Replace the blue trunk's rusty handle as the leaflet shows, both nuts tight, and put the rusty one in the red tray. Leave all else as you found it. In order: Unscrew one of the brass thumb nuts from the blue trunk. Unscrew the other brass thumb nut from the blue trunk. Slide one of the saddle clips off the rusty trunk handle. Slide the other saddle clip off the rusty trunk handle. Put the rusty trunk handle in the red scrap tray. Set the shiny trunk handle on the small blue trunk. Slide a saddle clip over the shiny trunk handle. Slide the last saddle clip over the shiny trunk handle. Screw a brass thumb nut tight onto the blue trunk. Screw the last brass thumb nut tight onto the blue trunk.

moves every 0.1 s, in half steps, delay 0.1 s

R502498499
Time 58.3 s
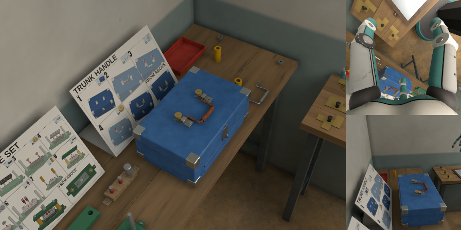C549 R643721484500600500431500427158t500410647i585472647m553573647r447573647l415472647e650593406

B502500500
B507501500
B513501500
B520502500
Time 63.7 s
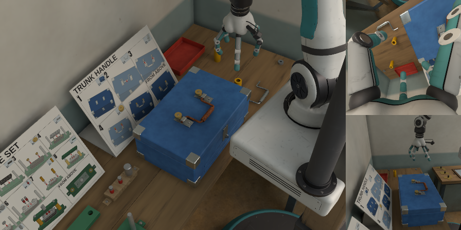C549 R543730525501600500416500554099t500437647i613463629m532544647r468544647l387463629e569593460

R461514476499574503500t500508500m493490500r507490500
R461516476500574500500t500508500m493490500r507490500
R461516476500572500500t500509500m493490500r507490500
R461516476501572502500t500511500m493490500r507490500
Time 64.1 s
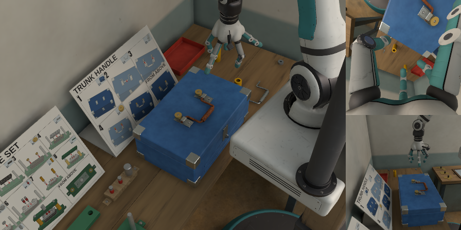C549 R534733520501600500457500590074t500447647i613463629m524534647r476534647l387463629e565594461

R461518476501574502500t500511500m493490500r507490500
R460520474498574501500t500512499m493491499r507491499
R459522475498574501500t500511499m496495499r504495499
R456526475501574502500t500512500m497496500r503496500
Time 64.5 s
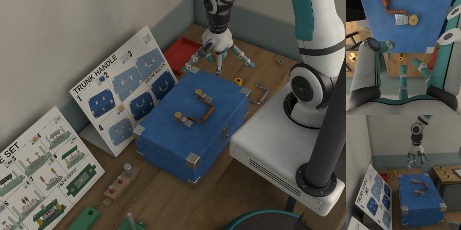C549 R525738514501600500511500599047t500461647i613463629m517523647r483523647l387463629e559596462

R453528471501572502500t500511500m499498500r501498500
R455530470499566503500t500503499m497496499r503496499
R457530474501556502500t500516492i497501502m490486492r510486492l503501502
R469526480500540500500t500502500i499500500m500500499r500500499l501500500
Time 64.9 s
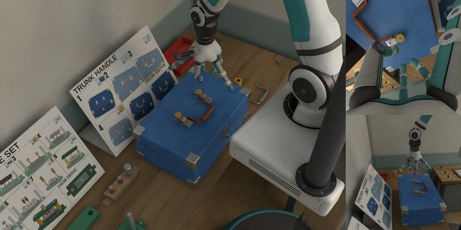C549 R514744509500600500559500581035t500471646i613463629m514519646r486519646l387463629e552599464

R480518485498526501500t500504499i499500500m498498499r502498499l501500500
R490508492499514503500t500511495i497501503m495493495r505493495l503501503
Rt500497502i502500499m503505502r497505502l498500499
Rt500500501i501500500m500500501r500500501l499500500
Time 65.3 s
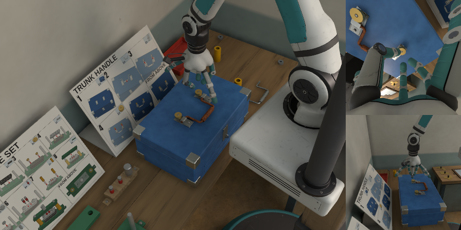C549 R510748506500600500572500569015t500483641i611464631m509512642r491512642l389464631e549600465

Rt500491505i502499498m506509505r494509505l498499498
Rm504505503
Rt500497502r497504502
R503498501i502499498l498499498
